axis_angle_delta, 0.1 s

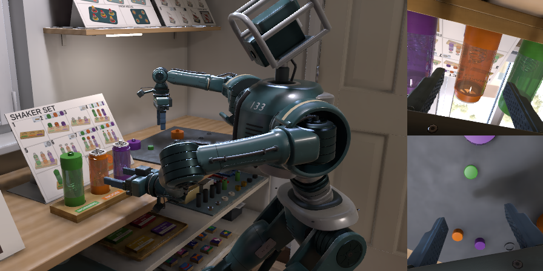R 259 -639 116, 1 1 -100, 0 -100 -1, 75. L 474 -156 91, 73 -68 0, 68 73 -1, 78. Base. Camera 530 1021 558, -26 -93 -28, -96 26 1

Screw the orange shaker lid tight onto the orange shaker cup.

right position: -3.2 -4.4 -1.1; rotation: -0.06 0.02 1.00 9.6
left position: 0.0 0.0 0.0
base: 0.0 0.0 0.0
